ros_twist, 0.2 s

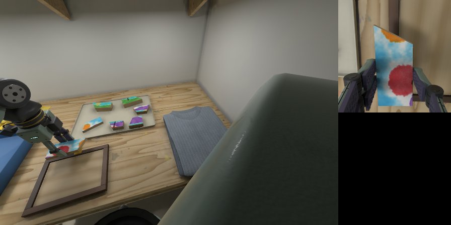R 666 30 87, 6 0 -100, -87 49 -5, 51. Base. Camera 212 -61 489, 49 -53 -69, -73 -68 0

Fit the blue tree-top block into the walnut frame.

twist: {linear: {x: -0.047, y: 0.130, z: -0.085}, angular: {x: -0.01, y: 0.16, z: 0.00}}
gripper: {position: 0.042}
cmd_vel: {linear: {x: 0.000, y: 0.000}, angular: {z: 0.00}}
